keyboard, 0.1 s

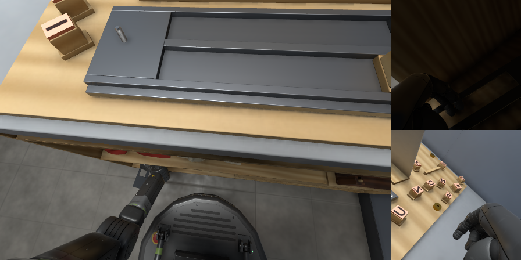R 401 30 59, -4 98 20, -10 -20 97, 25, tips 15 19 125, 15 74 125, 6 43 74, -10 40 66, -22 39 60. L -300 891 144, -7 97 23, 93 14 -35, 27, tips 15 -26 124, 24 -68 125, 6 -67 125, -10 -40 66, -21 -39 59. Base. Head 7 42. Camera 1005, -6 94 33, 100 6 0

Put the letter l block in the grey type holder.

L> d1 w1 q1 x1
